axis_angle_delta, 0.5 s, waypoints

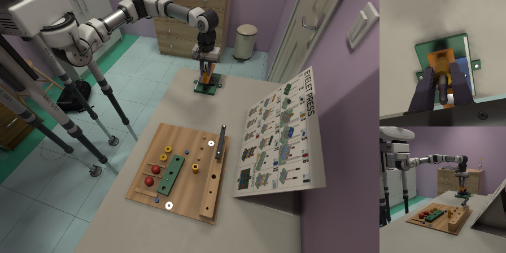R 721 191 118, -1 0 -100, -100 6 1, 21. Base. Camera 851 -489 639, -19 56 -81, 97 26 -5

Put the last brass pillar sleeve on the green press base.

position: 0.0 0.0 -0.1; rotation: -0.46 -0.41 0.79 0.6; gripper: 3.6
base: 0.0 0.0 0.0
